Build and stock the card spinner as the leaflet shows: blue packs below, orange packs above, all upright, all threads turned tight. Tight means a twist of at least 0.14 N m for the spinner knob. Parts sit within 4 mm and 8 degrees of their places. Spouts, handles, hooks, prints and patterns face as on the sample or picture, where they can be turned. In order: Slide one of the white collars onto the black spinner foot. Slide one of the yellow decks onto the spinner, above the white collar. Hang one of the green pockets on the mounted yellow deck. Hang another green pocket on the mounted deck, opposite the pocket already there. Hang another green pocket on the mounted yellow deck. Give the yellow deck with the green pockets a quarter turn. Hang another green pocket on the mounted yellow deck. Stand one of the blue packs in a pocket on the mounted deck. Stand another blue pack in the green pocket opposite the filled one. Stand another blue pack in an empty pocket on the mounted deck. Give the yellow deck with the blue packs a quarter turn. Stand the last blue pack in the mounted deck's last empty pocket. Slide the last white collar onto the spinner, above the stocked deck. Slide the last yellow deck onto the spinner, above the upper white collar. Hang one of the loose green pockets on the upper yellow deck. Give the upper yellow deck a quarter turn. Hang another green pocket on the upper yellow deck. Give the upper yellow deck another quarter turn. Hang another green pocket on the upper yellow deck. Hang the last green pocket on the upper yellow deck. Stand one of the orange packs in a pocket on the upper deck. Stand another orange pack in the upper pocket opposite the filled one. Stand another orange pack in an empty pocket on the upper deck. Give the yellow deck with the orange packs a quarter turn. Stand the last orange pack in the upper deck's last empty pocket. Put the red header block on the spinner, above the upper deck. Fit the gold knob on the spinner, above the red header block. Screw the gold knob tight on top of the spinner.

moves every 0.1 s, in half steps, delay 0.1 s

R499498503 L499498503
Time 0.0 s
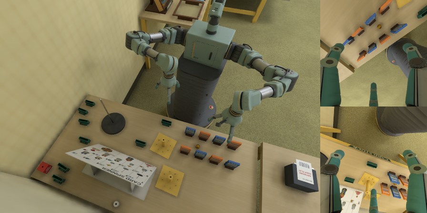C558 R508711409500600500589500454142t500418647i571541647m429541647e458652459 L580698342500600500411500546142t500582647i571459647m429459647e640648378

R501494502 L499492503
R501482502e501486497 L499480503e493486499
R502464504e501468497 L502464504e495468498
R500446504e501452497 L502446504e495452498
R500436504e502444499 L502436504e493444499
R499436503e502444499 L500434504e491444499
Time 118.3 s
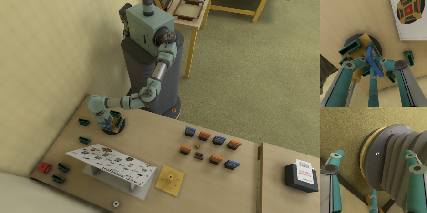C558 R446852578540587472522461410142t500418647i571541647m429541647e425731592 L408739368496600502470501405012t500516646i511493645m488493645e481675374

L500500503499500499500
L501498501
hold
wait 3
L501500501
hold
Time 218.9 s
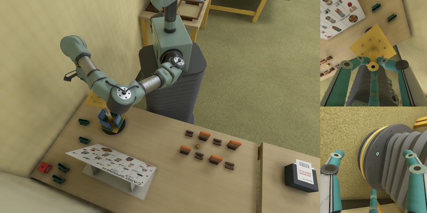C558 R519852541521587456474461412142t500418647i571541647m429541647e508731563 L412664383499600499405499530018t500517645i514490646m484494645e460629338

L502500494
L502502499
L504504501i480515486m523508487
L502504501
L502506501
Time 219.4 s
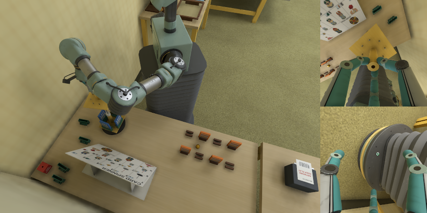C558 R519852541521587456474461412142t500418647i571541647m429541647e508731563 L411665381499600499404499530018t500517645i515490646m484494645e461629337

L502506501
L504506501
hold
L502500499i479515486m523507487
hold
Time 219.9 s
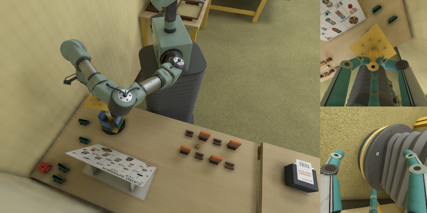C558 R519852541521587456474461412142t500418647i571541647m429541647e508731563 L411667381499600499404499530018t500517645i515490646m484493645e460631336

hold
hold
L504518501t500486493i481514487m521507489
L504540501t500488494i483513489m518505491
L502562501t500490496i485511491m515504493
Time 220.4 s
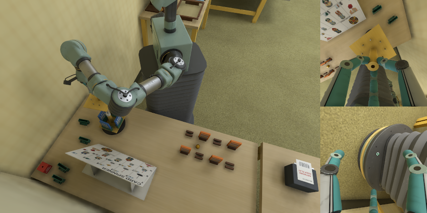C558 R519852541521587456474461412142t500418647i571541647m429541647e508731563 L411669381499600499405499530018t500517645i516491646m486492645e460633336

L501574498t500491496i486509492m513503494
L501578498t500492496m511503495
L502580499t500492497i486508493m510502496
L502580499t500493497i487507493m509502496
L502580499
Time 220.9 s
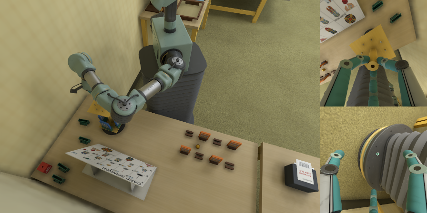C558 R519852541521587456474461412142t500418647i571541647m429541647e508731563 L411686381499600499405499530019t500517646i518492646m486491645e460645333

L502574499i488507494m509502496
L502566499t500494497m508502496
L502556499
L502544499m508502497
L502530499i488506494
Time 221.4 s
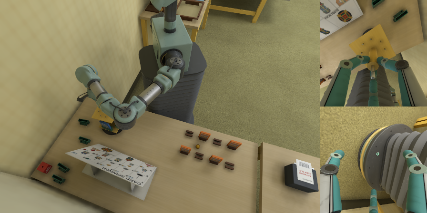C558 R519852541521587456474461412142t500418647i571541647m429541647e508731563 L411701381499600499405499530019t500517646i517492646m485491645e460653332

L502516499
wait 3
Lt500497499i494503497m504501498
Lt500499500i499500500m501500500
Lt500502500i501499500m499499500
Lt500503500i502499500m498498500
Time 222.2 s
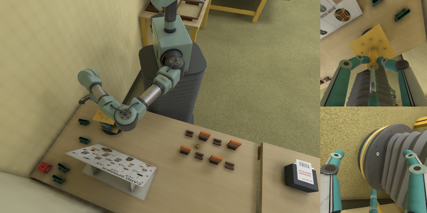C558 R519852541521587456474461412142t500418647i571541647m429541647e508731563 L411705381499600499404499530021t500518646i518490646m484491646e460656332

Lt500504500i503498500m497498500
Lt500505500i504498500m495497500
Lt500505500i503498500m495498501
L502496501
Li501499500m498499501
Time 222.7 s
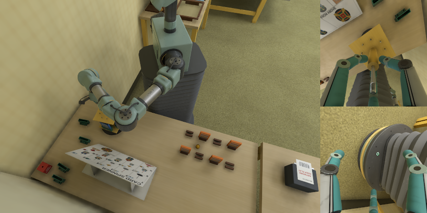C558 R519852541521587456474461412142t500418647i571541647m429541647e508731563 L411705381499600499404499530033t500525646i522488646m479488646e460656332

hold
hold
Lt500501501
Lm499500500
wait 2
L504476501t500505500i504497500m496497500
L506452502
L517428513e497468503
L534422526m498499500
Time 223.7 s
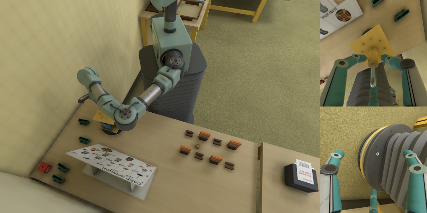C558 R519852541521587456474461412142t500418647i571541647m429541647e508731563 L411702381498600499405499530043t500530647i525485646m475485647e460654332

L562428537500504500500
L585442537500506500500
L600466520500508500500
L600488500501510498500
L591500487501510498500
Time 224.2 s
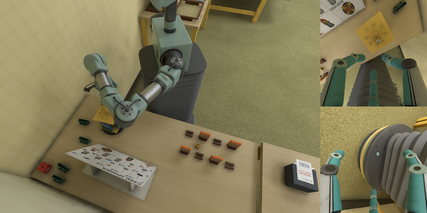C558 R519852541521587456474461412142t500418647i571541647m429541647e508731563 L427688388498600499406498533046t500531647i527484647m473484647e465647329

L578504483501508498500
L549502489
hold
hold
hold
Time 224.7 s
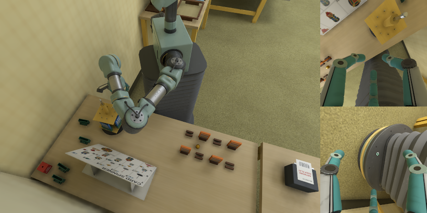C558 R519852541521587456474461412142t500418647i571541647m429541647e508731563 L440688385498600499407498537046t500531647i527484647m473484647e471648326

L502500501
B501500499
B504499490
B512498473
B520496455
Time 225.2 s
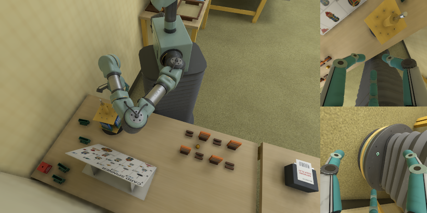C558 R520852541520587455473461412142t500418647i571541647m429541647e509731563 L438688387498600499408499539046t500531647i527484647m473484647e464648327

B526495442
B528494437
B527495439
B522495449
B514497465
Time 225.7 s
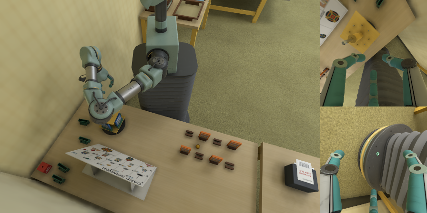C558 R522852539511587452455461419142t500418647i571541647m429541647e517731563 L410689405499600500418499557046t500531647i527484647m473484647e425648341

B507499483
B506503487
B513508474
L496500496 B523513455
B531516442
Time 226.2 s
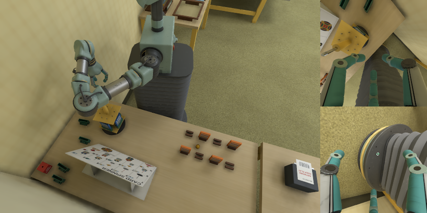C558 R524852537506587451449461423142t500418647i571541647m429541647e519731561 L404688412498600500422498563046t500531647i527484647m473484647e414648345

B534516438
B531515442
B525513453
B515508470
hold
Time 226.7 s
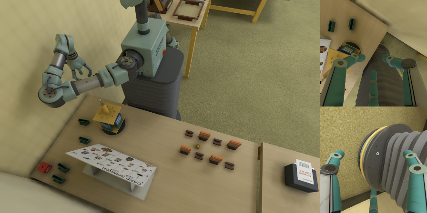C558 R521852524498587451435462435142t500418647i571541647m429541647e523731549 L376689426499600500436499577046t500531647i527484647m473484647e376648358

hold
hold
hold
hold
hold
